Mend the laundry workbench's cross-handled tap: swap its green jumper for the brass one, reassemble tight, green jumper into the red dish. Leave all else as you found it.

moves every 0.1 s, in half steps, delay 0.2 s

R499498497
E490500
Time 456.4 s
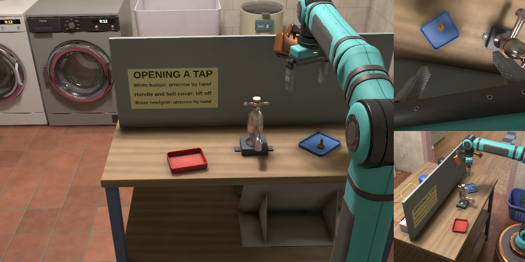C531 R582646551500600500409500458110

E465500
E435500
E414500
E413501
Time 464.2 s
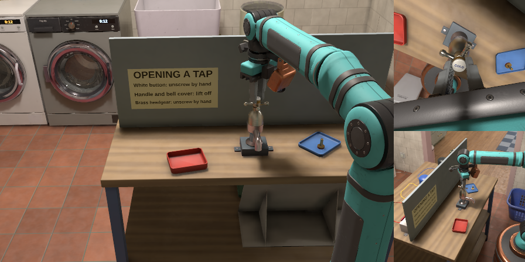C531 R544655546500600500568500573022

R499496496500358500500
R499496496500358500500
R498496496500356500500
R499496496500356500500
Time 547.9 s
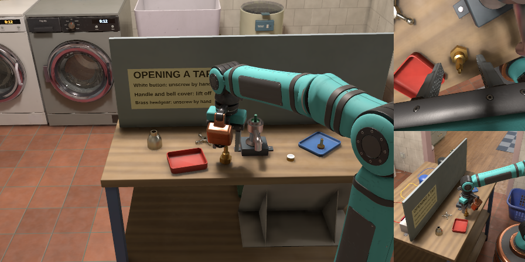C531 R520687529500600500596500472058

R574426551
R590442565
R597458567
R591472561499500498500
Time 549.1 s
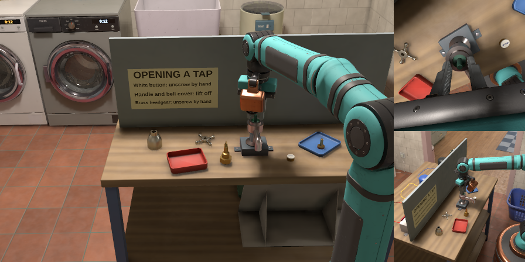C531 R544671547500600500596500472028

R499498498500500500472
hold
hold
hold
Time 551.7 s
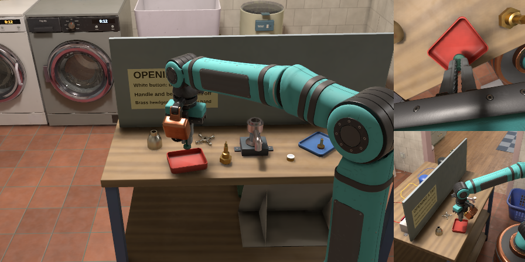C531 R491680527501600500596499472008

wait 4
R504500499
hold
hold
hold
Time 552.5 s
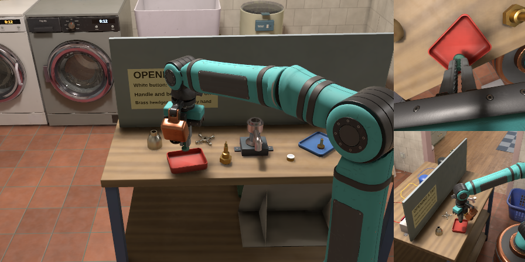C531 R490681527500600500596500472008

R502508499
R504518501
R506536505
R508546506
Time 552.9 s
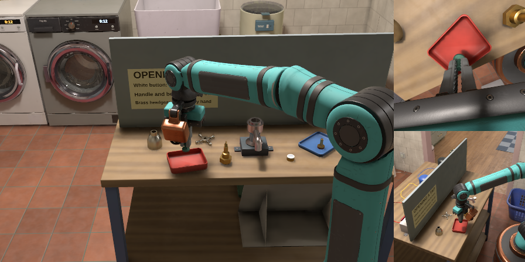C531 R490682527500600500596500472008

R506550505
R504546501
R502536499
R502524499
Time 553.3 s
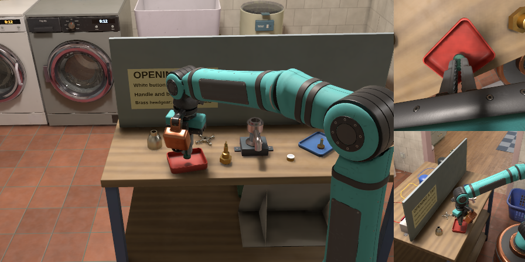C531 R491690528500600500596500472008

R502512499
hold
hold
R501500498500500500520
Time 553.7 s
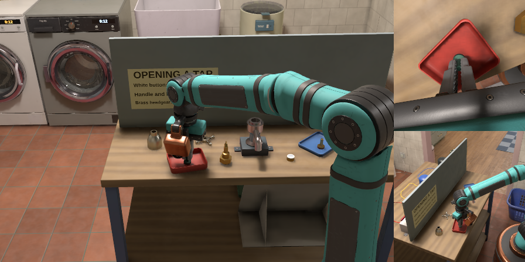C531 R491694528500600500596500472008

hold
hold
hold
R502494499
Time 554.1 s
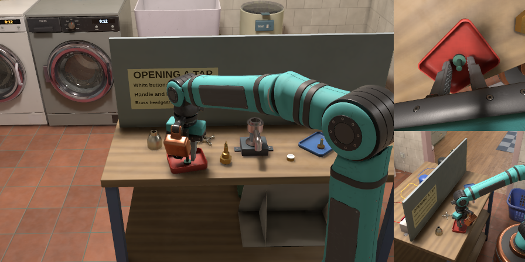C531 R491695528500600500596500472028

R502480499
R504462499
R513438500
R528420504500502500500
R559414510
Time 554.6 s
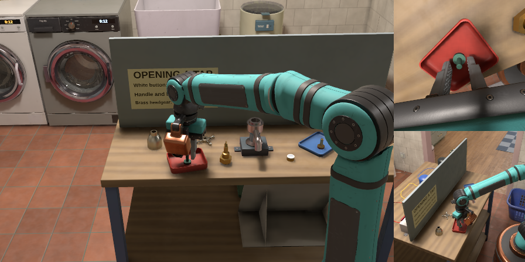C531 R491692528500600500596500472028

R590422515500502500500
R612436518500502500500
R625452520500502500500
R632464520500504500500
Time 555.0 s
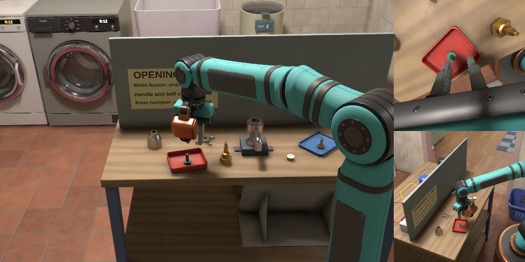C531 R499679529500600500596500471028

R634470521
R635472522
R634474524501502497500
R634474524501502497500
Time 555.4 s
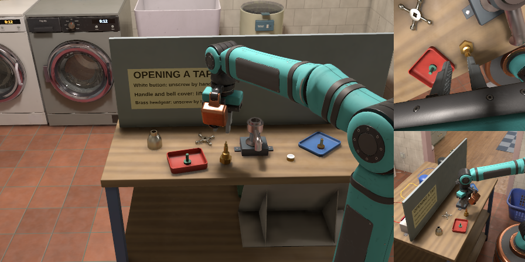C531 R520672533499600500595501469028

R636476523501504497500
R636476522
R636476522
R635476523499502498500
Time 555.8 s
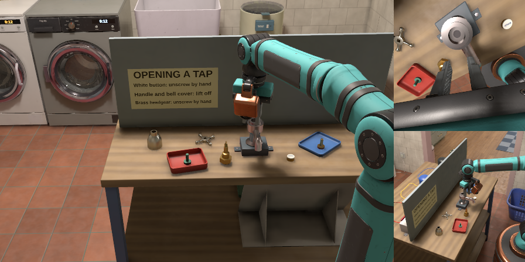C531 R540669537499600500595501468028

R635480523499504498500
R637488522
R637498521
R633514522501502497500
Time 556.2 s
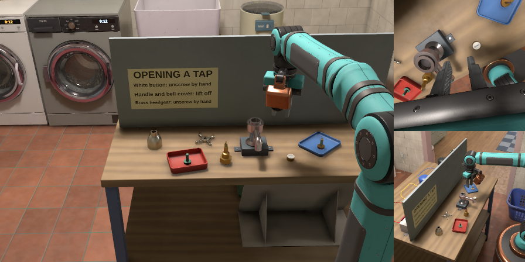C531 R565664541499600500594501467028

R627534522501504497500
R607560518
R582578514
R550576507502502499500
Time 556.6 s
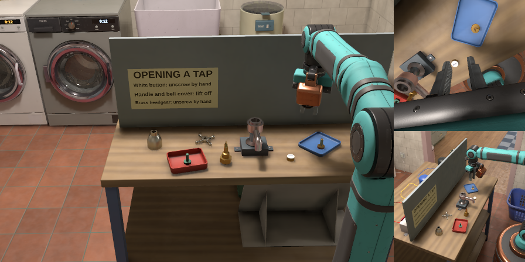C531 R585665545499600500594501465028

R525562503
R508536499
R504516499499502498500
R501504497
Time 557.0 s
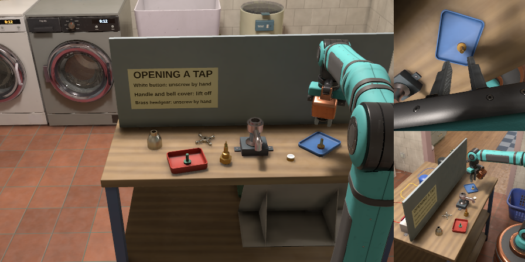C531 R598678547499600500593501464028

hold
hold
hold
hold
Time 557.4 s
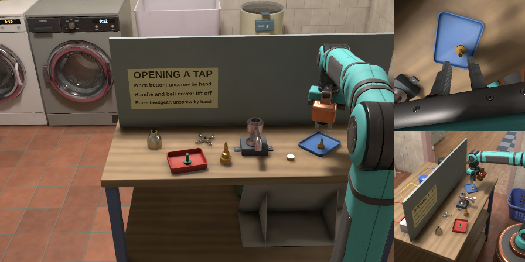C531 R599681547500600500593500463028

R497498499
R497498497
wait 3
R501512497
R503528497
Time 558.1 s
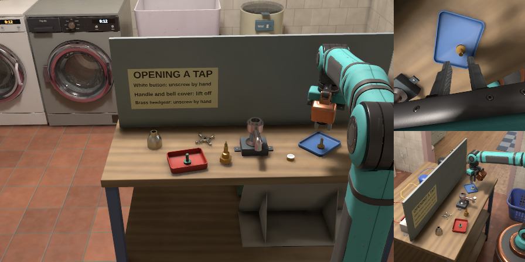C531 R598681547500600500593500463028

R502550495
R504564494
R502560495
R501546497
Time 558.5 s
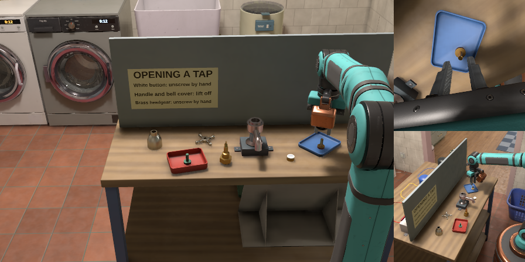C531 R599685547500600500593500463028

R499524498
R499510498
hold
hold
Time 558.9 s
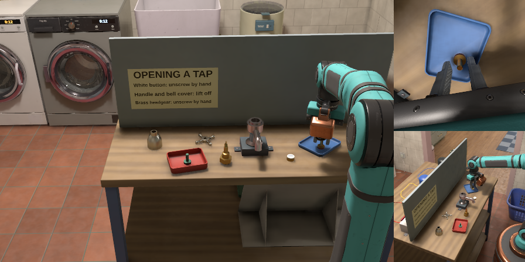C531 R599694547500600500593500463028

R501498497500500500472
hold
hold
hold
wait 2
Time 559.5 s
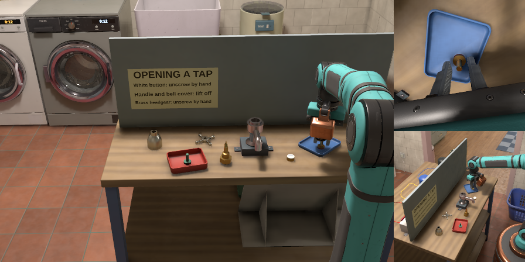C531 R599694547500600500593500463028

hold
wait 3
R499480498
R495462498
R477438496
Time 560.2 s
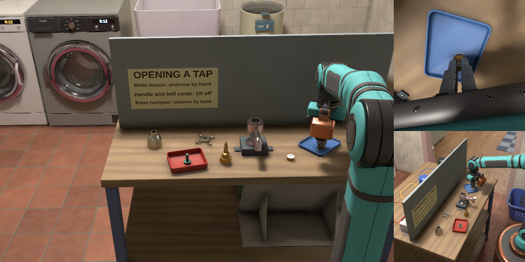C531 R599694547500600500593500463008

R454422497500498500500
R424416498
R400420499500496500500
R385428498
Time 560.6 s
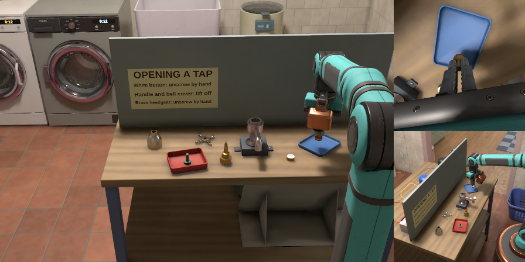C531 R596686547500600500593500463008

R379434497
R375436496501498502500
R375438496501498502500
R373442497501496502500
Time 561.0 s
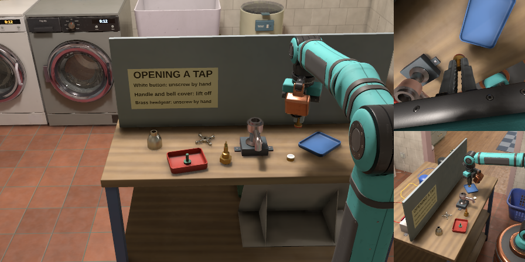C531 R576672547501600500594499465008

R375450497
R389468498
R408490497501498502500
R437512497
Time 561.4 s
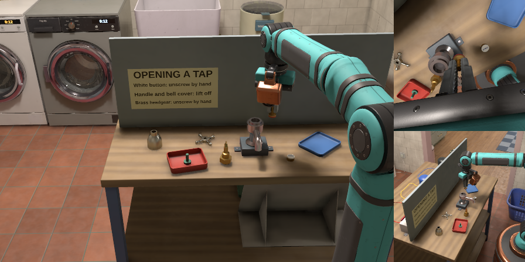C531 R555663546501600500594499466008

R465526498501498502500
R487522498
hold
R499502498
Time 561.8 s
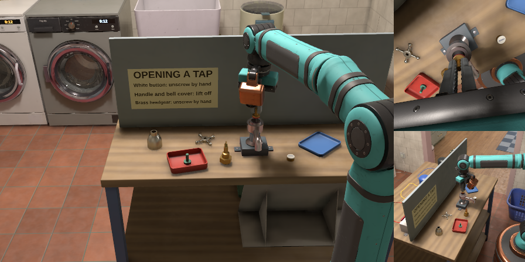C531 R544665546500600500594500467008

hold
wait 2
R502500499
R502504499
R499508498
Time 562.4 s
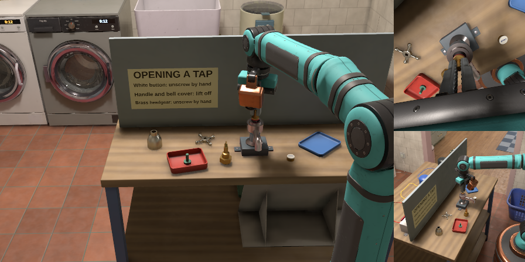C531 R544666546500600500595500467008

R499510498
R499510498
R501510497
R501510497
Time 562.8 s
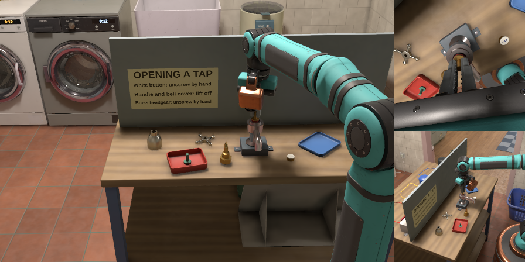C531 R544668547500600500595500467008

R501510497
R501510497
R501510497
R499510498
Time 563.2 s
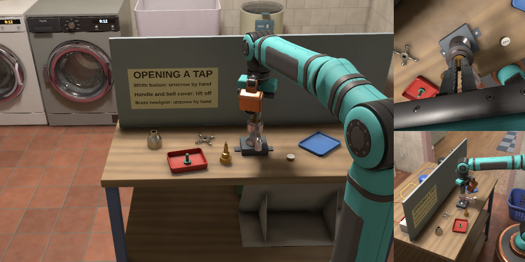C531 R544670546500600500595500467008

R499508498
R499498498
hold
hold
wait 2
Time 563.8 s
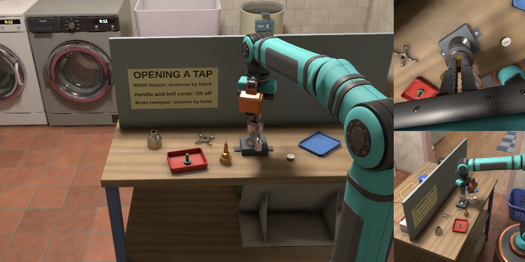C531 R544671546500600500595500467008

hold
R499498498500500500520
hold
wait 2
R502494499
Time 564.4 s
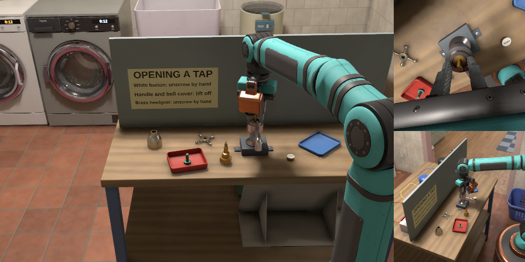C531 R544671546500600500595500467028

R502482499
R499470498
R494462494
R484466484500498500530
R464482470
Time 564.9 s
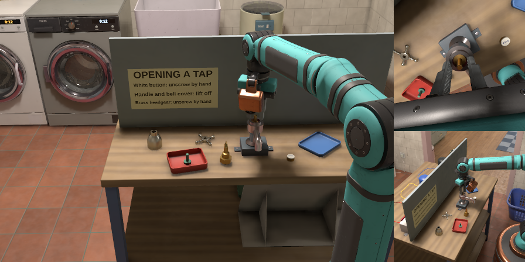C531 R544669547500600500595500467028

R442500454500496500500
R423518441
R413530436500496500500
R414538437
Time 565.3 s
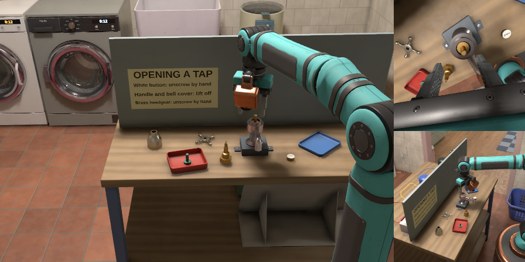C531 R539666543500600500595500468058

R423538443501496502500
R444536457
R466528473
R485518486
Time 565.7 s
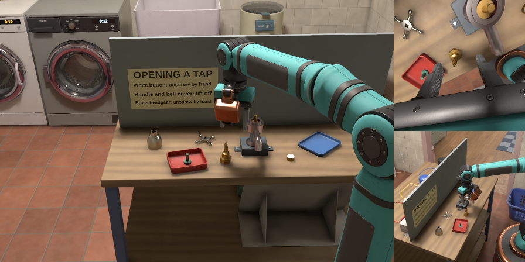C531 R526671534501600500595499470058

hold
hold
hold
hold
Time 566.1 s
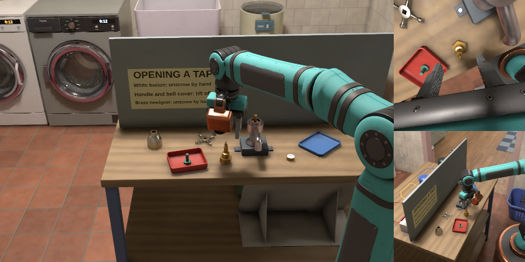C531 R520676529500600501596500471058

hold
hold
R502498499
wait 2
R502512499500498500500
R502530499
R502556499
R501576498
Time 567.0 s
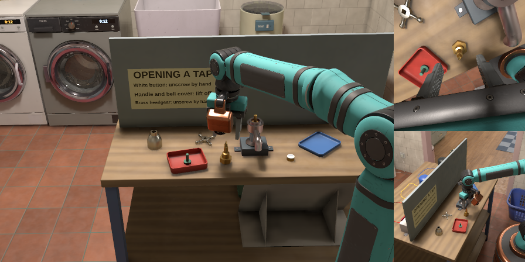C531 R520677529500600500596500472058

R501584498
R501582498
R501566498
R501546498
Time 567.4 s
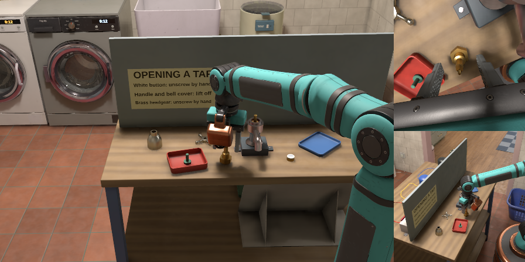C531 R521688529500600500596500472058

R501524498
hold
hold
hold
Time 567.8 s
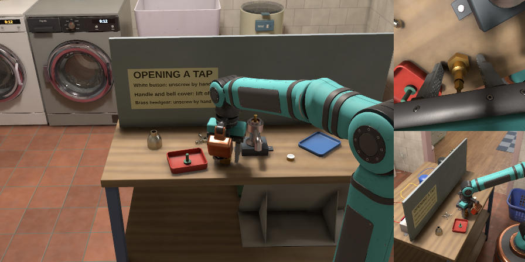C531 R521697529500600500596500472058

R500498500500500500467
hold
hold
hold
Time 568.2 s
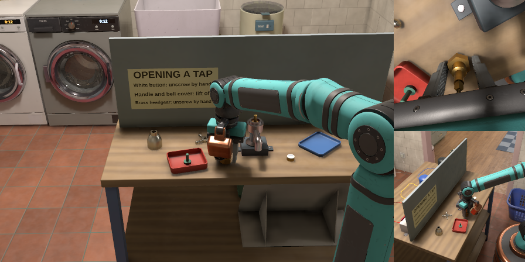C531 R521698529500600500596500472034

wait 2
R501482498500498500490
R502464499500496500500
R504430501500490500500
R512404505500486500500
R523384515500482500500
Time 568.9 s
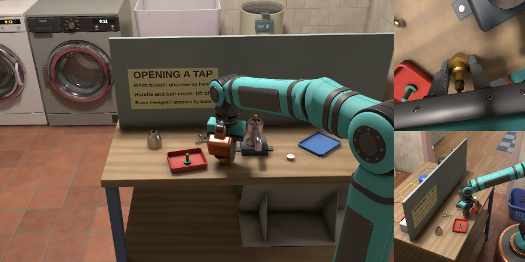C531 R521696529500600500596500473033

R536378522500480500500
R550384534500478500500
R565394545500478500500
R577410555500478500500
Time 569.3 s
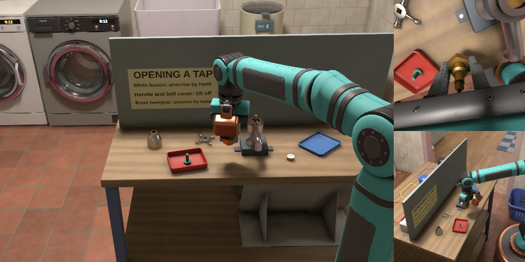C531 R524678532500600500598500482033

R585426559500478498500
R579454554502478498500
R566480543502480498500
R542508527502486498500
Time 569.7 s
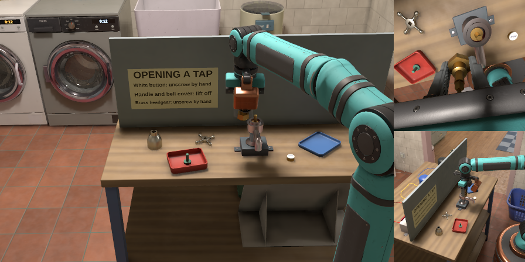C531 R535662540499600499600501495033

R524524514500490498500
R508522504
hold
hold
